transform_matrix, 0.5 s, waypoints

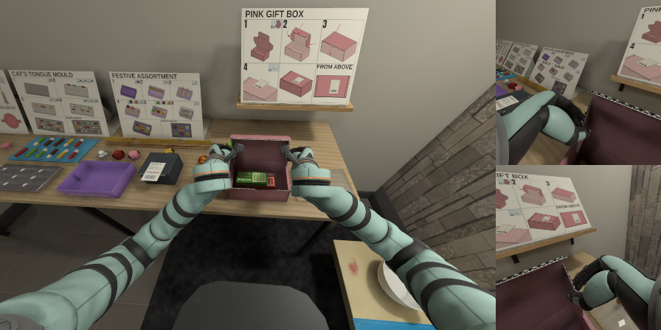R 526 -99 174, 64 47 -60, 60 -80 2, 8, tips 12 30 103, 17 51 106, 6 50 105. L 526 86 173, 64 -48 -60, -61 -79 -2, 9, tips 15 -28 104, 16 -52 105, 5 -47 105. Base. Head 4 42. Camera 146 5 557, 65 5 -76, 6 -100 -1
right matrix: 0.471 0.604 0.643 0.526 0.374 -0.797 0.474 -0.099 0.799 0.017 -0.601 0.174; gripper: 0.008; thumb: 0.012 0.030 0.103; index: 0.017 0.051 0.106; middle: 0.006 0.050 0.105
left matrix: 0.472 -0.609 0.638 0.526 -0.378 -0.793 -0.477 0.086 0.796 -0.016 -0.605 0.173; gripper: 0.009; thumb: 0.015 -0.028 0.104; index: 0.016 -0.052 0.105; middle: 0.005 -0.047 0.105
base: 0.000 0.000 0.000
head: 0.064 0.727

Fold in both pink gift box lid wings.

right matrix: 0.392 0.636 0.665 0.496 0.397 -0.769 0.502 -0.098 0.830 0.068 -0.554 0.135; gripper: 0.000; thumb: 0.013 0.037 0.101; index: 0.017 0.042 0.103; middle: 0.004 0.047 0.104
left matrix: 0.393 -0.638 0.662 0.497 -0.396 -0.767 -0.505 0.085 0.830 -0.064 -0.555 0.136; gripper: 0.000; thumb: 0.014 -0.037 0.101; index: 0.017 -0.046 0.103; middle: 0.004 -0.046 0.104
base: 0.000 0.000 0.001
